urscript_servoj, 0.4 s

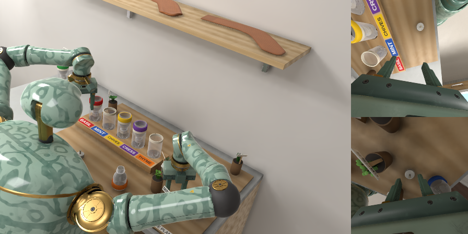R joints 136 53 -119 118 -103 95 -14, 465 -243 66, 0 0 -100, 71 -71 0, 43. L joints 144 53 -108 111 -102 116 -103, 462 250 181, 0 0 -100, -87 50 0, 68. Torso joints 207. Base. Camera -328 -684 929, 72 45 -52, 60 -79 15
servoj([2.3707, 0.9172, -2.0685, 2.0594, -1.7993, 1.6551, -0.2478]) # right
rq_move(155) # right
servoj([2.5076, 0.9167, -1.8800, 1.9379, -1.7877, 2.0324, -1.7948]) # left
rq_move(97) # left
set_torso([0.207])
set_base([0.000, 0.000, 0.0000])

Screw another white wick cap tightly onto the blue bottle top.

servoj([2.2947, 0.9113, -2.1158, 2.0766, -1.8446, 1.5445, -0.1744]) # right
servoj([2.5061, 0.9170, -1.8803, 1.9383, -1.7880, 2.0311, -1.7941]) # left
set_base([0.000, 0.000, 0.0002])
